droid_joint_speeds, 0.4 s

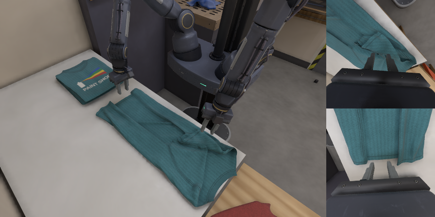R joints 16 41 11 108 -50 35 -56, 458 -246 74, 7 0 -100, 100 -1 7, 37. L joints -13 32 -26 133 16 -2 10, 381 229 93, 29 -5 -96, -56 80 -21, 33. Torso joints 571. Base. Camera 850 405 756, -48 -45 -75, -68 73 0

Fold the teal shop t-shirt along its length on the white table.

[-0.07, -0.13, -0.15, 0.35, -0.19, -0.25, 0.24, 0.66, -0.19, 0.09, -0.12, -0.12, -0.20, 0.32, -0.19, 0.67, 0.000, 0.000, 0.000, 0.000]
